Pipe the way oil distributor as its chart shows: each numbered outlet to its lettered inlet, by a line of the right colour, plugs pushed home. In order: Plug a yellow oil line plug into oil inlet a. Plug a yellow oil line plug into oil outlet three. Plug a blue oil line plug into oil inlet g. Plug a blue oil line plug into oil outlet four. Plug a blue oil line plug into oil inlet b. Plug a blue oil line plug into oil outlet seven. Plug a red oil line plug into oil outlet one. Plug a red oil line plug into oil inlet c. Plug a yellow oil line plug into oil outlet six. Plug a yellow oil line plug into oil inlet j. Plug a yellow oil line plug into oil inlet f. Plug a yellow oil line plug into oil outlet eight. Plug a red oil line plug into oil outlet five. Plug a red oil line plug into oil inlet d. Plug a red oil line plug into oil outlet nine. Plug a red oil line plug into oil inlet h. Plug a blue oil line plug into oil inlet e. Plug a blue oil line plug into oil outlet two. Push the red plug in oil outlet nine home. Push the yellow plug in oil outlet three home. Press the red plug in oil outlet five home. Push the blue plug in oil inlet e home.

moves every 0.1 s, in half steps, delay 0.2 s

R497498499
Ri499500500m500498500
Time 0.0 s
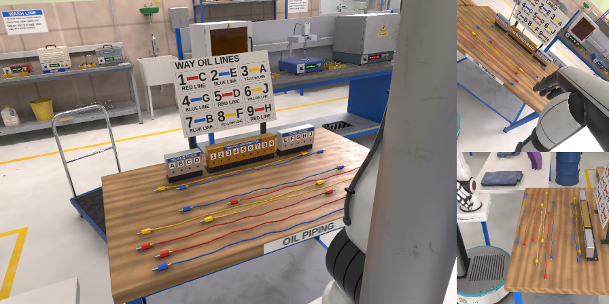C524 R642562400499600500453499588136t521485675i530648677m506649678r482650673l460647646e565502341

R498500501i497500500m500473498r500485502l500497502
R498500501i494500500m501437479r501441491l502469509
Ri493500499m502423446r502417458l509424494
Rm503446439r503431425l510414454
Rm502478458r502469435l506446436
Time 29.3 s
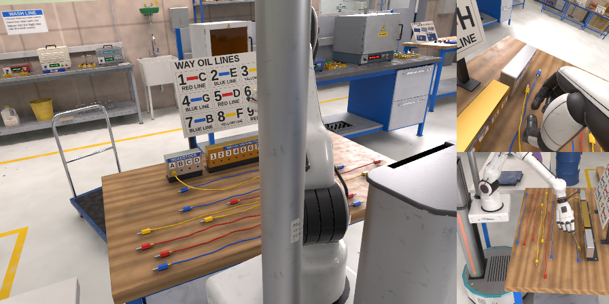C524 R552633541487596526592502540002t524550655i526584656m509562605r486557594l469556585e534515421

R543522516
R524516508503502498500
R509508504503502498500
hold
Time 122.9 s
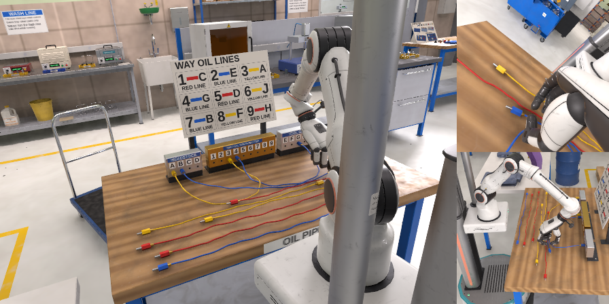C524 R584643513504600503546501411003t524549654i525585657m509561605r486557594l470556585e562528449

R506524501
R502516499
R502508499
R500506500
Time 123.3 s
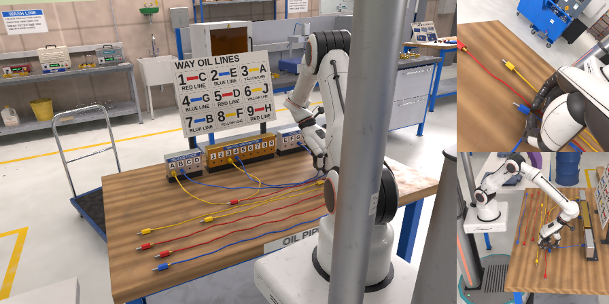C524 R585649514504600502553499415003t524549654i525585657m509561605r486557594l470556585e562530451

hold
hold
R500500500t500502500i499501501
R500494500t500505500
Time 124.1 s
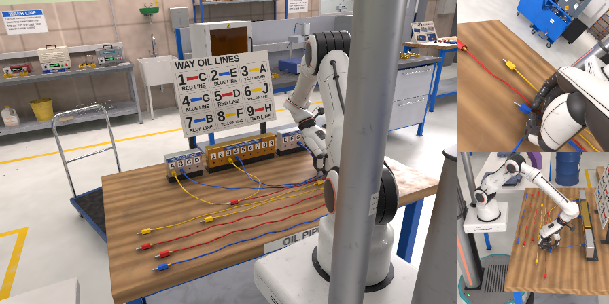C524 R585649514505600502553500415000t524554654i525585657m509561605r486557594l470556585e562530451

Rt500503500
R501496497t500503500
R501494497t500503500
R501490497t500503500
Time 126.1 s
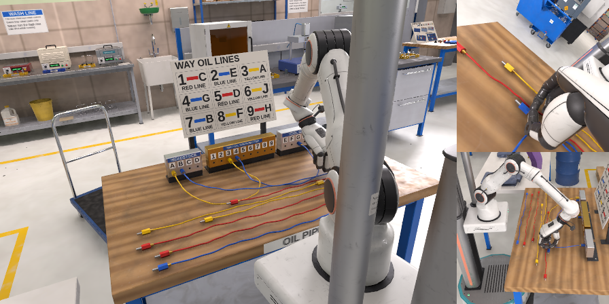C524 R586647514505600503552500415000t525561653i527576655m509561601r486557590l470556581e562529450

Ri501493498m500500496r500500496
Rm500500496r500501496l500501497
Rm500500496r499501496l500501497
Rm500500497
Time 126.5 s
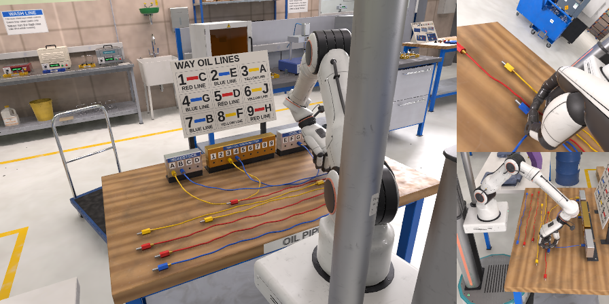C524 R586647514505600503552500415000t525561653i527576654m509561595r486557585l470557577e562529450

Rt500503498i500496499m500500501r500500501l501499501
Rt500495500i499503501m500500503r500499506l500500504
Rt500490501i499507502m500500510l500499505
Rt500490502i499508503l500499503
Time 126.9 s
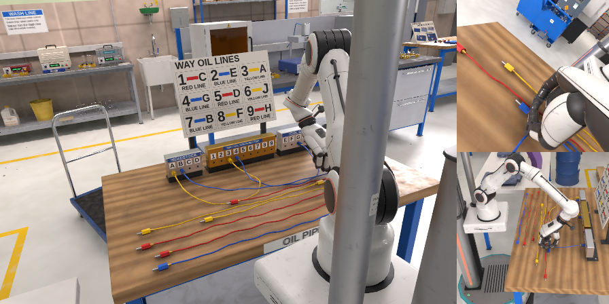C524 R586647514505600503552500415000t525559653i527576654m509561594r486557585l470557577e562529450

Ri498509505r500500503l500499502
Ri498509506m500500503r500500503l500500502
Ri498509506m499500503r500500503l500500502
Ri498510507m499501503r500500503l501500502
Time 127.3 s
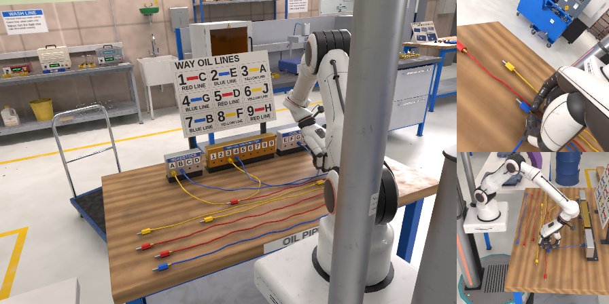C524 R585647514505600503553500415000t525550655i527580653m509561603r486556591l469556581e562529450

Ri497511507r500501502l501500502
R501506494i497511508
R500496493i497511508l500499502
R498484494i497511508
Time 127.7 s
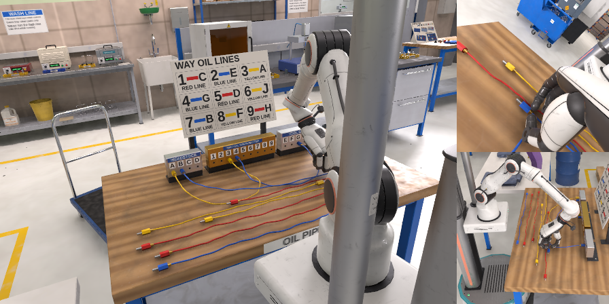C524 R585647514505600503553500415001t525549655i526582654m508562605r486557594l470556583e562529450

R494478494i498505504
R490470492i501495497
R493480493i502492495
hold
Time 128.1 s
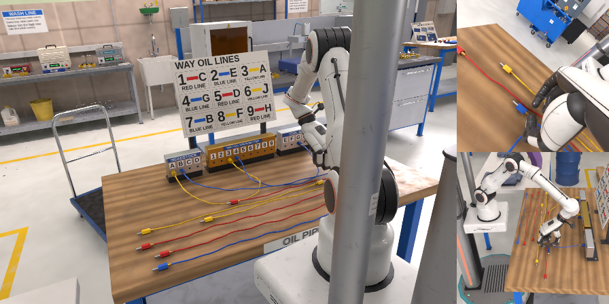C524 R584642513504600503553500415006t525549655i524591661m508562606r486557594l469555585e561526448

hold
hold
hold
R502502499500504500500
R504510500500510500500
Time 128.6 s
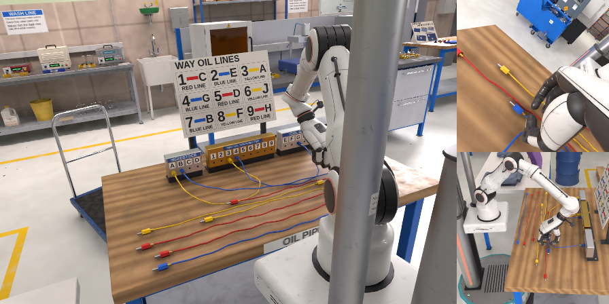C524 R584642513504600502553500415003t525549655i526585657m508562605r486557594l469555585e561526447

R507520500502520499500
R507526500502526499500
R507528500501522502500
R504526500501514502500
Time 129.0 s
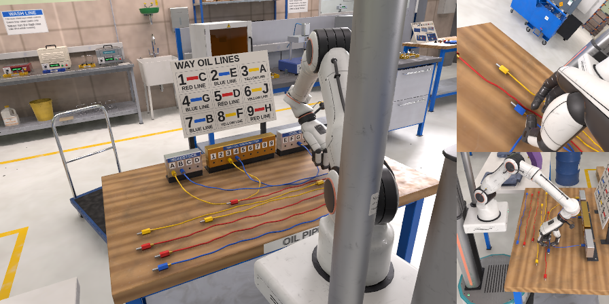C524 R585645513505600502543500410003t525549655i526585657m508562605r486557594l469555585e563530451

R502516499
R499506498
R499506498
Ri499499501
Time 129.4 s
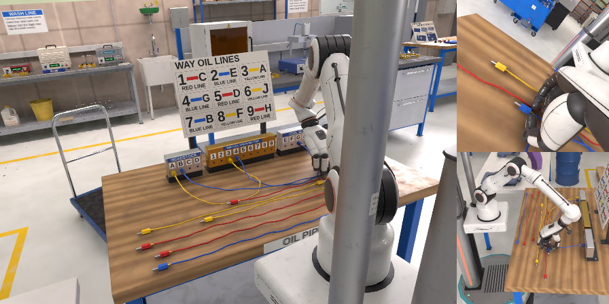C524 R586649513505600502534500406003t525549655i526585656m508562605r486557594l469555585e564532453

hold
Ri499499502
Ri500501502
R498500501t500504500i500501501
R500496500t500505500
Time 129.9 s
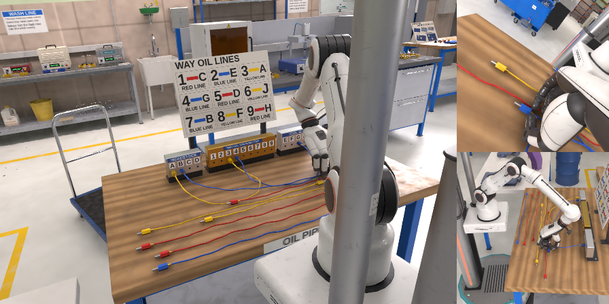C524 R586649513505600502535500406002t525550655i525584656m508562605r486557594l469555585e564532453

R499496498
Rt500504500
hold
Rt500503500
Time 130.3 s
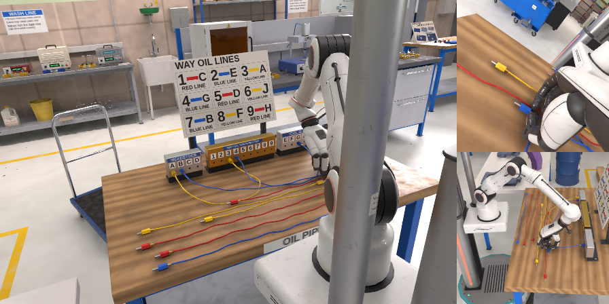C524 R586649513505600502535500406000t525554655i526585656m508562606r486557594l469555585e564532453

Rt500503500
Rt500503500
R501494497t500504500
R501490497t500504500
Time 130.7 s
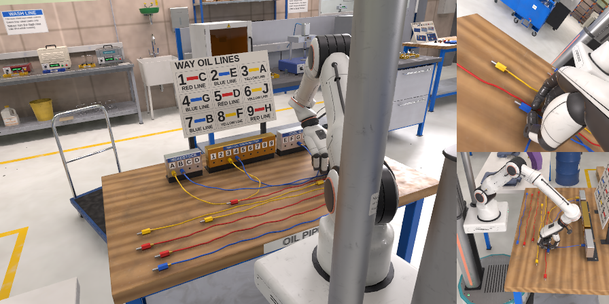C524 R586648513505600502535500406000t525558655i526585656m508562606r486557594l469555585e564532453

R501482497t500504500
R501472497t500500499i500498499
R502464499t500503497i500494498m500500496r500500497l501501497
R500462500t501505496i501492497m500499495r500500496l501501496
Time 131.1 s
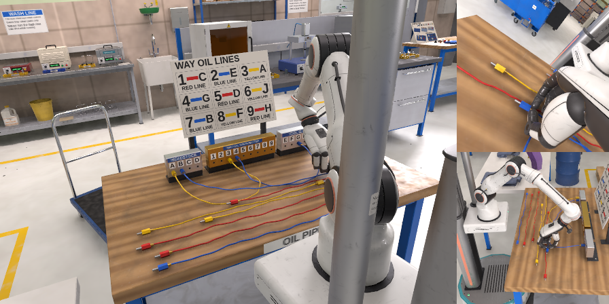C524 R586646513505600502535500406000t525562655i526585657m508562606r486557594l469555585e564530451

R499474498t501506497i501492497m500500495r500500496
Rt500496502i500499502m500500504r500500503l500499503
R501498497t499496502i500497502
Ri500496501
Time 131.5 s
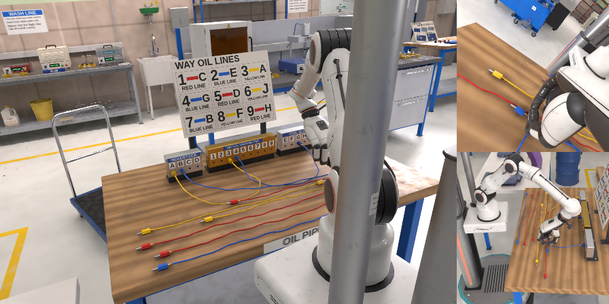C524 R586639513505600502535501406000t525563653i526580655m509562600r486557590l470556581e564528449

Ri501494499
R501508497t500501499i500498498m500501500
R501520497t501505497i501495497m500501497r500500497l500501497
R501532497t501509496i501492496m500499495r500500496l501501496
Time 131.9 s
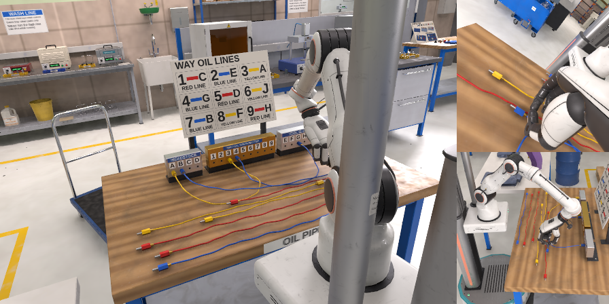C524 R586640513505600502535500406000t524559655i526578657m509561605r486557594l470555585e564529450

R499536498t501509496i501491496m500500495r500500496
R499530498m500500495r500500496l501501496
R499516498m500500495r500500496
Ri501492496m500500496r499500496l501501497
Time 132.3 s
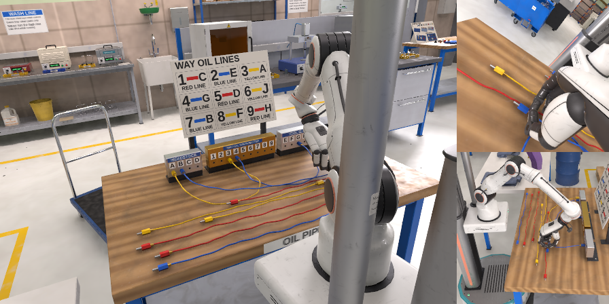C524 R586647513505600502535500406000t524561654i526576656m509562600r486557590l470556581e564531452

R501510497m500500496r499501496l500501497
Rm500500496r500501496l500501497
Rm500500496r500501496l500501497
Rm500501496r500501496l500501497
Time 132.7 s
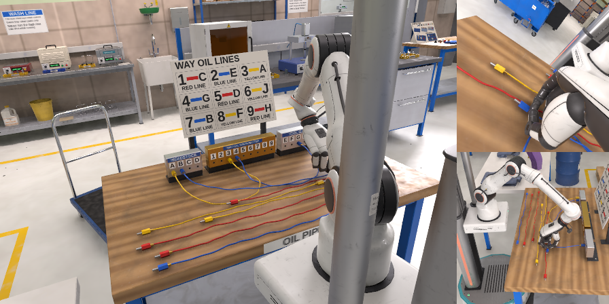C524 R585647513506600502535500406000t524561653i526576655m509562595r486557585l470557577e564531452

Rt501507497i501493497m500501498r500501498
Rt501501499i501497499m500500503r500499502l501499502
Rt500493501i499504500m500499511r500499505l502496505
Rt500489502i499507502m500499508r500499511l500498506
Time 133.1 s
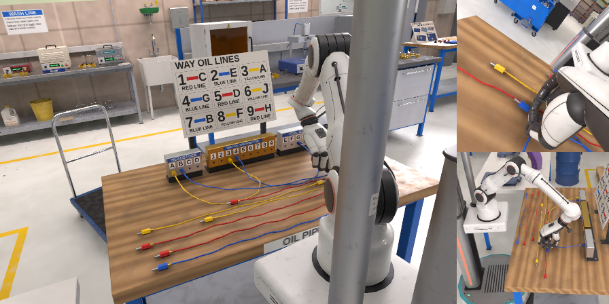C524 R585647513506600502535500406000t524561653i526576655m509563590r486559581l469559573e564531452

Rt500490502i499508502m500500505l500499504
Ri498509504m499500503l500499503
Ri498509504r499500503l500500502
Ri498509505m500500503l500500503
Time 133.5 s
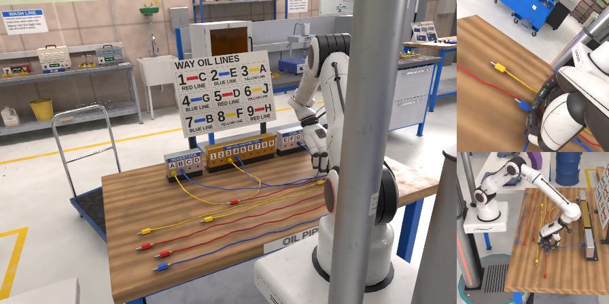C524 R585648513505600502535500406000t525551654i527579653m509561600r486557592l470556580e564532452

Ri498509505m500500503r500500501
Ri498509506m500500503l501500502
R502502496i498509506m500501502l501500502
R502490496i498509506
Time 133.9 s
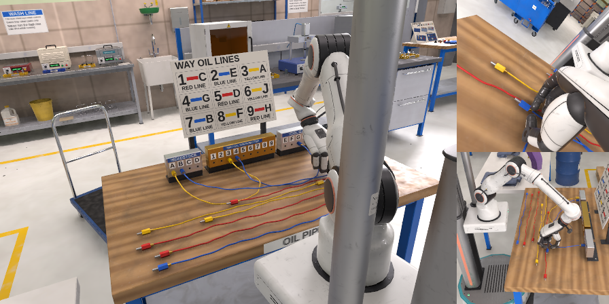C524 R585647513505600502535500406001t525549654i526582654m509561604r486557594l469556583e564531452

R498478494i498509506
R493472493i499502502
R490472495i501495497
R493484497i501493496
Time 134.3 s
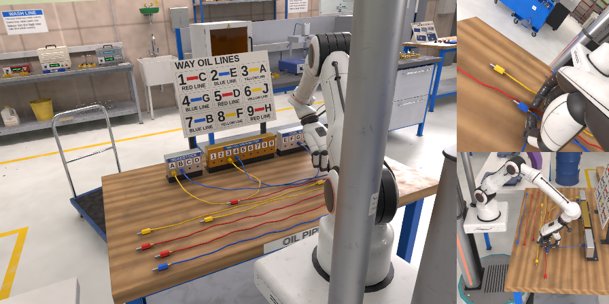C524 R585644513505600502535500406006t525549655i524591660m509562605r486557594l470556585e564529450

hold
hold
R505504497500504500500
R508510495500506500500i500499500
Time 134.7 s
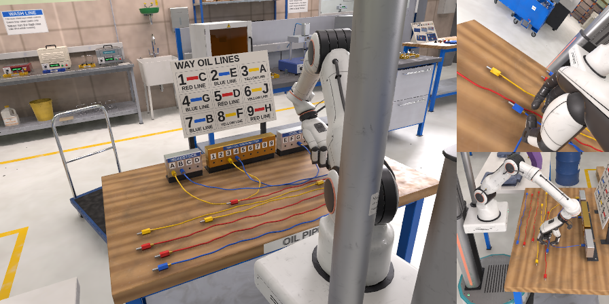C524 R584642513505600502535500406003t525549655i525585657m509562605r486557594l470556585e563529450

R511518495498508501500
R511522495498508501500
R508520497500506500500
R502514496
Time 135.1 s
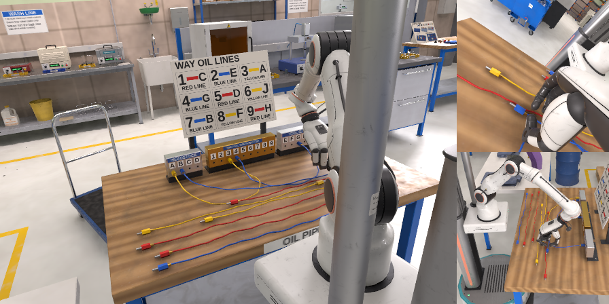C524 R586645512505600501530499405002t525550655i525584657m509562605r486557594l470556585e565531452

R501508497
R501504497
hold
hold
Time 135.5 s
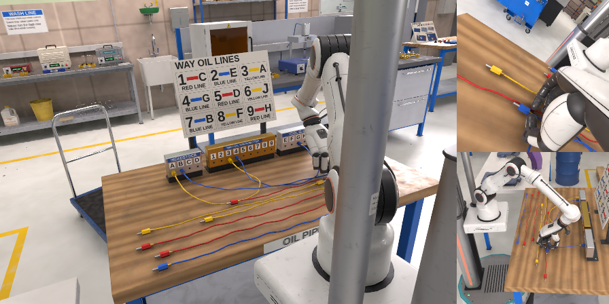C524 R586648512505600501528499404002t525550654i525584657m509562605r486557594l470556585e565532453

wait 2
R499496498
R498496501
R498498504
R496500512
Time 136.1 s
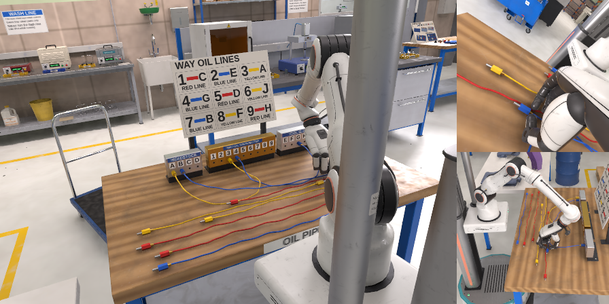C524 R586648512505600501528500404002t525550654i525584657m509562605r486557594l470556585e565532453

R494498520
R492498524
R492500524
R496500517500500500500
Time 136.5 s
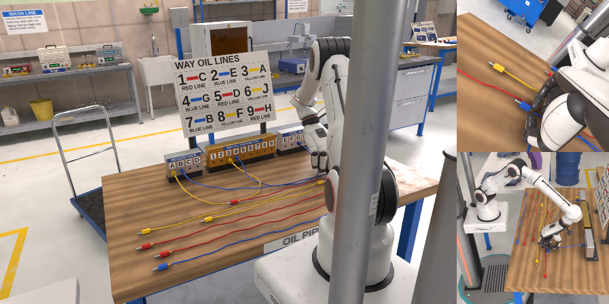C524 R585648516505600501528499404002t525549654i525584657m509562605r486557594l470556585e565535456

R499496506
R497484499
R496472498
R493470493503500501500
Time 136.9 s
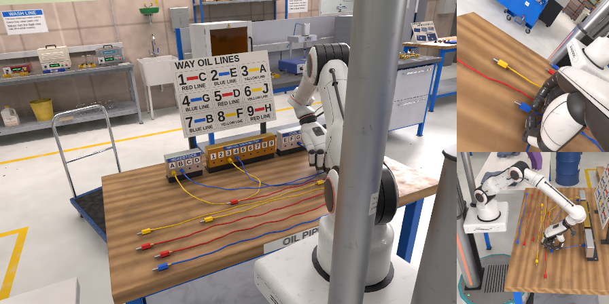C524 R584647519505600500528499404002t525549654i525584657m509562605r486557594l470556585e564537457

R490476488
R492486491
hold
R501500497500498500500
